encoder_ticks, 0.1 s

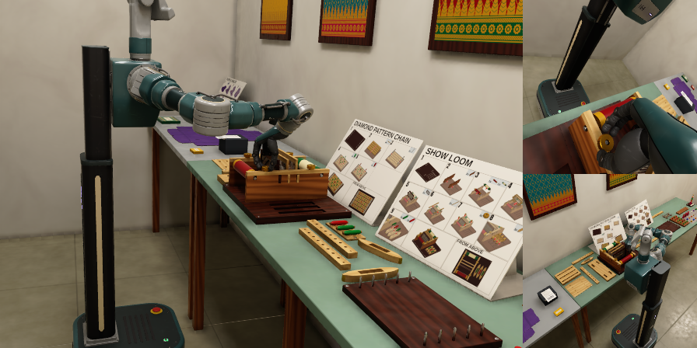R joints 67 72 -67 97 119 -97 -97, 409 -299 942, 0 -1 -100, -55 84 0, 27, tips 15 24 124, 24 65 126, 6 66 125, -10 40 66, -21 39 60. Torso joints 677. Base. Camera -187 -1879 1348, 34 91 -25, 94 -33 5
2806,2868,1282,3153,3405,947,946,27,15,24,124,24,65,126,6,66,125,-10,40,66,-21,39,60,677,0,0,2048

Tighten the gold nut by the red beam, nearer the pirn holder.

2806,2869,1282,3154,3406,947,946,23,15,23,124,24,59,126,6,61,125,-10,40,65,-21,40,60,677,0,0,2048
